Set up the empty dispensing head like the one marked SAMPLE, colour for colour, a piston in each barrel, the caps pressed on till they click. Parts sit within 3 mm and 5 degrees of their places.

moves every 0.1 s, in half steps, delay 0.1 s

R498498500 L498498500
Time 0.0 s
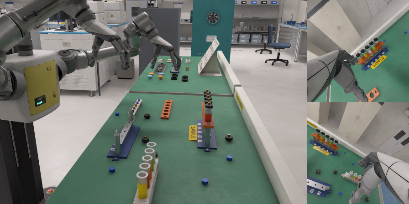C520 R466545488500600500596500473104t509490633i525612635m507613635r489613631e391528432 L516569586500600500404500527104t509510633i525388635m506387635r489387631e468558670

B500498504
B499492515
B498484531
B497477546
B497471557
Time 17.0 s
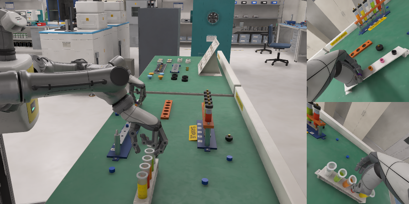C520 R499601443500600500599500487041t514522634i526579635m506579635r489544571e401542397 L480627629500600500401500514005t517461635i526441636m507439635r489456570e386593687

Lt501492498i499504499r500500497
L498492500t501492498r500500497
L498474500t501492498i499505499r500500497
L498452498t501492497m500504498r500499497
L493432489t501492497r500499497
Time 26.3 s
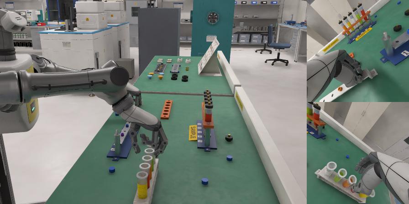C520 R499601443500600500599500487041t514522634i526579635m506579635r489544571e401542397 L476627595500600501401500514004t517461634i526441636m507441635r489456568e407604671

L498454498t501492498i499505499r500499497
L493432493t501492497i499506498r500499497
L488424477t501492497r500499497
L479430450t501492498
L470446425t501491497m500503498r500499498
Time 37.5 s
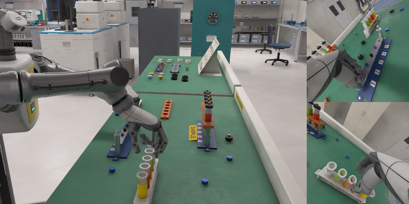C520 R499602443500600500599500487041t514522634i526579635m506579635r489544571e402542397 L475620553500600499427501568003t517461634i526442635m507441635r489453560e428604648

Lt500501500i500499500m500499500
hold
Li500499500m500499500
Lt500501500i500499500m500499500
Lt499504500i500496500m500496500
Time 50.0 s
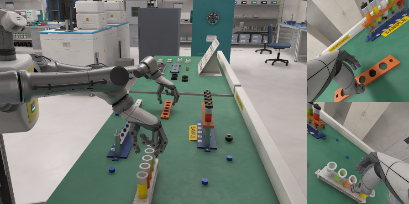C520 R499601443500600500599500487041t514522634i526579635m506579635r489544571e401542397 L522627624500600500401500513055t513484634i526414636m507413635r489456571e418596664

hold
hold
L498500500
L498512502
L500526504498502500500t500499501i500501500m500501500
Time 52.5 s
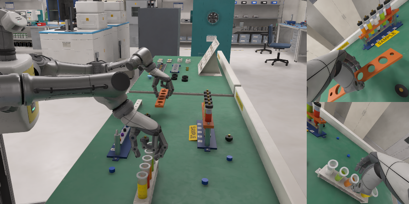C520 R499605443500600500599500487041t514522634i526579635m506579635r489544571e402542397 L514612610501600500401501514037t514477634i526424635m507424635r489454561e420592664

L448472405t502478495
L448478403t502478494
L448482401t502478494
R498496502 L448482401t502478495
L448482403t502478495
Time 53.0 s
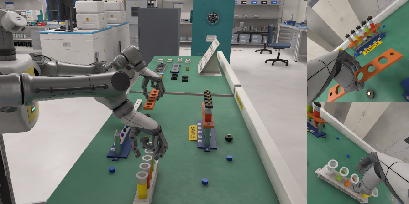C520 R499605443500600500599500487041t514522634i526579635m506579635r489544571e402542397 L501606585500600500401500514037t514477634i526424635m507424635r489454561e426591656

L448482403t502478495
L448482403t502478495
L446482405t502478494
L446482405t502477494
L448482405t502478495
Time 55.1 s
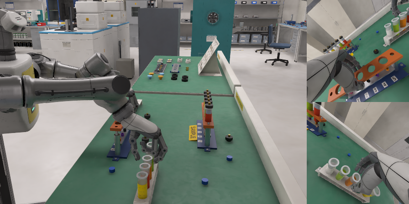C520 R498609443500600500599500487040t514522634i526579635m506579635r489544571e402543397 L473607530500600500401500514037t514477634i526424635m507424635r489454561e444591616

R496512500t501504500i500496500m500495500 L498516502t502478494
Rt501503500i500496500m500495500 L496518500t502480496i498511498
Rt500503500i500496500m500495500 L496514500t501491499i499505499m500504499
R498496502t500503500i500496500m500495500 L496506502t500501500i501500500m500499500
Rt501503500i500496500m500495500 L498500502i500499500
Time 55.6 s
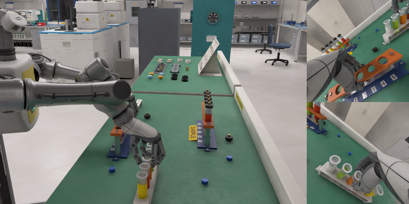C520 R498611443500600500599500487027t515528634i526572635m506570635r489544571e403543397 L473612530500600500401500514038t514478634i526424635m507424635r489454561e443594617

Rt501504500i500496500m500495500 Li500499500
Rt500499500i500496500m501500500 Lt500500499m500499500
Ri500496500 Lt500501500i500498500m500498500
Ri500495500m500500499 Lt499505500i500494500m500494500r500501502
Rt501508499i499498500m500495499r500500499 Lt499508500i500492500m500492500r500502505
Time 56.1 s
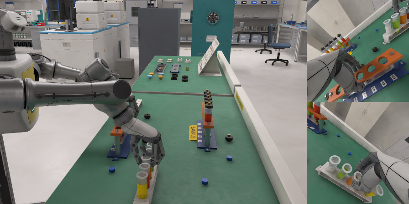C520 R498611443500600500599500487023t515528634i526567635m507568636r489544571e403544397 L473612530500600500401500514043t514480634i526421636m507421635r489454561e443595617

Rt501515496i499496498m499492497r500500497 Lt499505500r500501506
Rt501514497 Lt500501500i500497500r500501506
R498490502t501515496i499494498m500493497r500500497 L496494502r500501505
R498470502t501515496m500493497r500500497 L496484502r500501504
R498444500t501515496r500500497 L497472506
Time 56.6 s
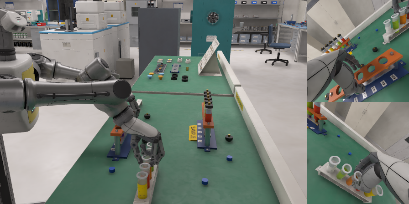C520 R498611443500600500599500487019t515531634i526567635m507566635r489544568e403543397 L473612530500600500401500514056t513485634i526414636m507414635r489456569e443594617

R496420500t501515496r500500497 L495460513500502500500
R496402504t501515496r500501497 L491458527500508500500t501497500i500504500m500503500
R497392508t501516496i499493498m500492497r500501497 L486462546500514500500t501493500i500507500m500506500
R496394520t501518495i499492497m500491496r500501497 L484472560500518500500t502491500m500509500
R490402541t502520494i498491497m499490496 L483484568500520500500t501491500i500506500m500505500
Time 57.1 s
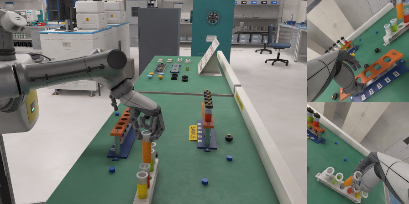C520 R498590444500600500599500487019t515531634i526567635m507566635r489545563e401541397 L471603536500600500402500519049t513482634i526418636m507417635r489457571e443591622

R484418564t502521494m499489496r500501498 L481494572500520500500t500497500i500505500m500505500
R480440584t502521494i498491497r500502499 L481500574500520500500t500498500
R477462597t502520494 L481504572500522502500m500502500
R476478605t502520494 L481506572500522502500t500492499i499505499m500504499r500500498
R476490607t502520493 L481506572500522500500t500499500i500501500m500501500r500500501
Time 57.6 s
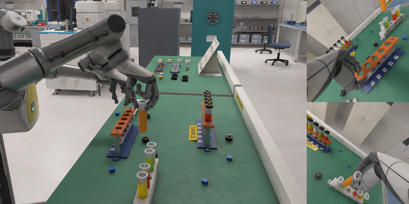C520 R494572463500600500599500486018t516532634i525567635m506566635r489547560e412541401 L467602556500600500408500539033t515474634i526425636m507425635r489457571e435594642

R475500607t502520493 L479506572500522500500i500499500r500500501
R475506607t502520493 L479506572500520502500
R475510607t502520494 L481506572500520502500
R474512605t502520494 L481506572500522500500
R476514605t502520494 L481510572500522500500
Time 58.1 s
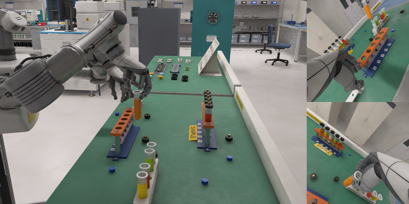C520 R488573491500600500599500486018t516532634i525567635m506566636r489547560e433543413 L462604575500600500417500556032t515473634i526425635m507426635r489457571e421597661

R476512605t502520494 L481514572500520500500
R475512607t502520494 L481518570500520502500
R475512607t502520494 L481522568500520502500
R474512605t502520494 L482528566500520500500
R474512603t502520494 L484536562500518500500
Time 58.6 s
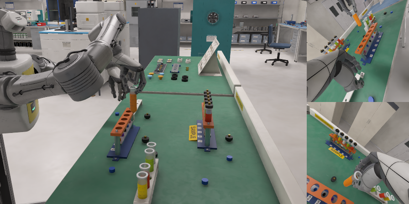C520 R483577519500600500599500486018t516532634i525567635m506566636r489547560e453543435 L458609593500600500430500571032t515473634i526425635m507426635r489457571e402599677

R474514603t502520494 L485544554500516500500
R476514601t502520494 L488552543500512500500
R478516599t502520494 L491556529500508500500
R478518587t502520494 L494552517500506500500
R484524562t502520494 L495542509
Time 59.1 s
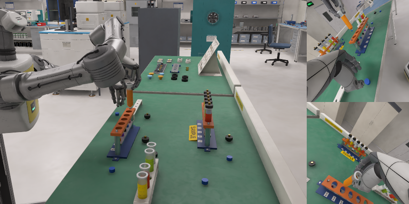C520 R477581546500600499599500486018t516532634i525567635m506566636r489547560e465542462 L455622605500600499438501579032t515473634i526425635m507426635r489457571e385604684

R489524535t502520494 L498530502
R495516513t501518495i499492498m500491496 L498516496
R498506500t501514496i499493498m500492497 L498506496
Rt501514496
Rt501514496
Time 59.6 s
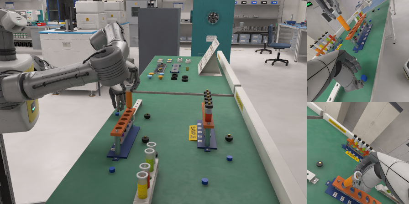C520 R476585553500600500599500486019t515532634i526567635m506566636r489547560e468544472 L455628606500600500439501579032t515473634i526425635m507426635r489457571e382607684

R498498498t501514496
Rt501514496
R498504496t501514496 L500506498
R498518496t501514496 L500522496502500502500
R498530496t501514496 L500532496t500498500i500503500m500503500
R498534496t501514496 L500526498t501496500i500505500m500505500
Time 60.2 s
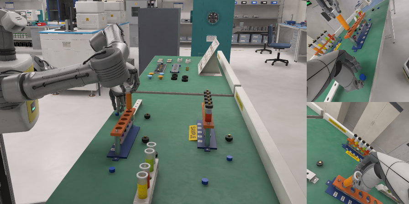C520 R475588553500600500599500487019t515532634i526567635m506567636r489547560e468545472 L455631605499600500439499579032t515473634i526425635m507426635r489457571e382609684

R498534496t501514496 L498516498i500505500
R498532498t501514496 Lt501497500i500505500m500505500
R498532498t501514496 L498500498t500497500i500505500m500505500
R498534498t501514496 Lt500497500i500505500m500505500
R498528498t501508498i499496499m500496498 Lt500497500i500506500m500505500
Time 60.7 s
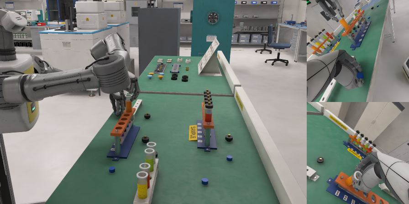C520 R475597553500600500599500487019t515532634i526567635m506567636r489547560e469550472 L455635606499600500439499579018t515468634i526434636m507434635r489457571e381611683

R500516498t500501500i500499500m500499500 Lt500501500i500506500m500505500
Rt500499500i500501500m500501500 Lt500497499i499502499m500501499
R498500496 Lt501488497i498505497m499504497r500500498
Ri500501500m500501500 Lt502480494i498508496m499507496r500500497
Rt500499500i500501500m500501500 Lt502479493i498510496m499509496r500500497
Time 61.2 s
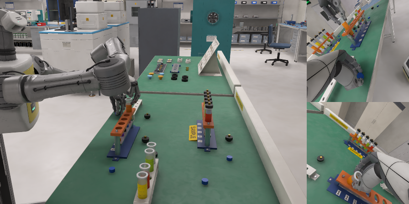C520 R475601553500600500599500487022t515530634i526569636m506568636r489547560e470552472 L455634606500600500439499579014t516467634i525437635m507437634r489456570e380611683

Rt499496500i500505500m500505500 Lt502480493r500500497
Rt499492500i500509500m500511500r500498505 Lt502480494r500500497
Rt499492500i500509500m500511500 Lt502481494r500500497
Rt499496500m500506499r500499506 Lt502481494r500499497
Rr500499506 Lt502481493r500499497
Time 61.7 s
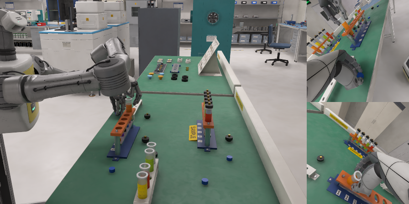C520 R475601553500600500599500487041t514522634i526578636m506579636r489545565e470552472 L455634606499600500439499579013t516466634i525436635m506438634r489456565e380611683

R498490498 L498492498t502481493r500499497
R498472498r500499503 L498478498t501481493r500499497
R500452496 L499460494t501481494
R501436490 L503442490500496500500t501481494r500499499
R507436471 L506428481500492500500t501481494r500499499
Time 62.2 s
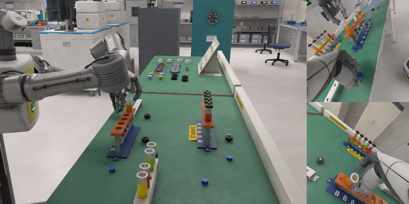C520 R476594552500600500599500487042t514521634i526579636m506580635r489544571e469549472 L455629605500600500439499579013t516466633i525436635m506438634r489455561e382608683

R515454444 L511422469500488500500t501481494
R522478421 L514426458500484500500t501481494
R527500405 L517430450500480500500t501481494
R528512401 L521438444500478500500t501481493
R528518399 L522444440500476500500t501481493
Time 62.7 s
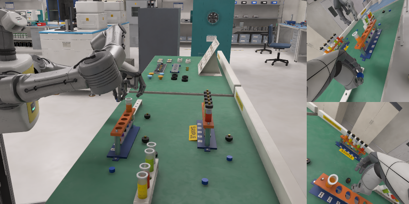C520 R481587535500600500599500487042t514521634i526579636m506580635r489544571e464545455 L459610596500600500428500570013t516466634i525436635m506438634r489454560e396600680

R528518399 L522450438500474500500t501481493
R528518399 L522454438500474500500t501481494
R528518401 L524456435500472498500t501481494
R528520401 L524460435502472498500t501481494
R528520401 L523462433502472500500t501481494
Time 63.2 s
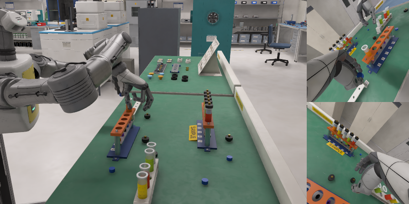C520 R488592511500600500599500487042t514521634i526579636m506580635r489544571e451549428 L465599581499600500415499553013t516466633i525436635m506438634r489454560e417591667

R528518401 L523464433500472500500t501481494
R528518403 L525464433500472498500t501481494
R528518403 L524464435500472498500t501481493
R526518403 L522468438500472498500t501481493
R527520405 L521478444500476498500t501481494
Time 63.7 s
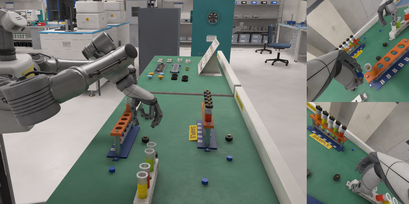C520 R496597485500600500599500487042t514521634i526579636m506580635r489544571e432550410 L472590563499600500404499529013t516466634i525436635m506438634r489454560e434581648

R522522419 L516494456500480498500t501481494
R516526442 L508514475500488498500t501481494
R509524467 L503522490500494498500t501481494
R503516488 L500518498t501481494
R498506498 Lt501481493
